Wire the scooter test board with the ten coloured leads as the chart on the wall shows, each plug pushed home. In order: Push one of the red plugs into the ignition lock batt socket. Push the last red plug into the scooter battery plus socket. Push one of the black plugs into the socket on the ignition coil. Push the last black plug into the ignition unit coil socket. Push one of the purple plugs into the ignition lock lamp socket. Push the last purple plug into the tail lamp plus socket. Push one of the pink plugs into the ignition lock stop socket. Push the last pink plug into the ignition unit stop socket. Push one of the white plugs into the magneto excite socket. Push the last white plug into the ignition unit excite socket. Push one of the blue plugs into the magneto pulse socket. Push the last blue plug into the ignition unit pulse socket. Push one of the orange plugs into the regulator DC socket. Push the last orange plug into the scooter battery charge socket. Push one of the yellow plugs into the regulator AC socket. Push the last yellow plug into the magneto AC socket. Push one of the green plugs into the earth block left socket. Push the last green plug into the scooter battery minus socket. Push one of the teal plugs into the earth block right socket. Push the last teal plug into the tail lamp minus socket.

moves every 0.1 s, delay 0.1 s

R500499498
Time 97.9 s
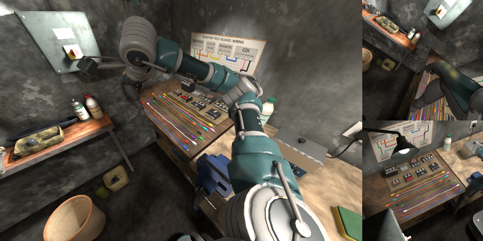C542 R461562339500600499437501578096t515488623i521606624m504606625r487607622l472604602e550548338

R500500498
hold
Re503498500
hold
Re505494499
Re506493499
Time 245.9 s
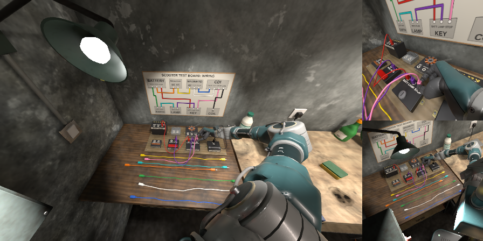C541 R532666386434573481472499596000t517537624i516557626m506545563r490543556l478542551e589578314

Rt500499500i500501500
R500498498500501500500i500501500
R499498497500507501500t500499500i499501500
R498498496501513501500t501499500i500501500
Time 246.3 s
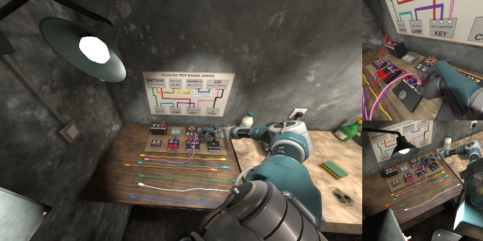C542 R531666386434573482473499596003t517535624i516559626m506545563r490543556l478542551e590577313

R498498495500515501500t501497500i500503500
R498498495500515501500
R498499495500514500500t500499500m500500502r500499501l500499501
R497500494500513500500t498499500i499501500r500499502l500500503
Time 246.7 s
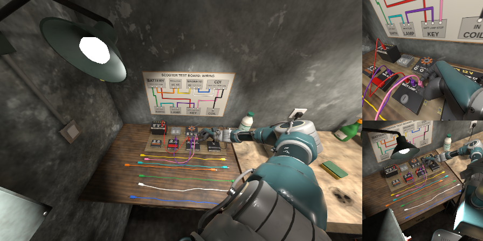C542 R531666385431572497494499600007t517532624i516562626m506545563r490543556l478542551e594575309

R498499494500510501500m500499507r500498506l500499504
Rm500499504r500499504l501497504
Rm500499507r500499506l501498505
R499498499m500500505r500499505
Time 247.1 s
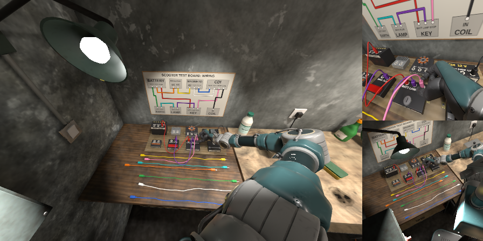C541 R531666384430572504506500600007t516531624i515563626m506544568r490541561l478540555e596579305

Rr500499503
Rm500500502r500500502l500500501
hold
Re499496503
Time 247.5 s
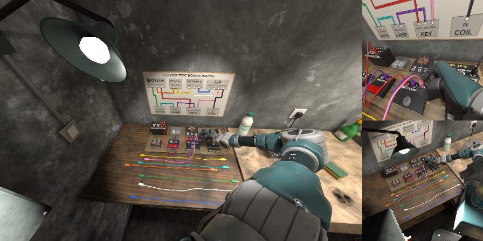C542 R531666384430572505506499600007t516531624i515563626m507543574r490540566l478539559e596579305

R498497496
hold
hold
hold
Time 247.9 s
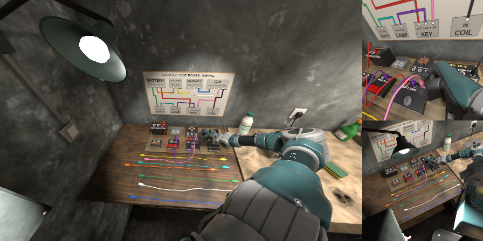C542 R530665384430572505506499600007t516531624i515563626m507543574r490540566l478539559e596578306

R500499498l501500501
R501499499500500499500
hold
hold
hold
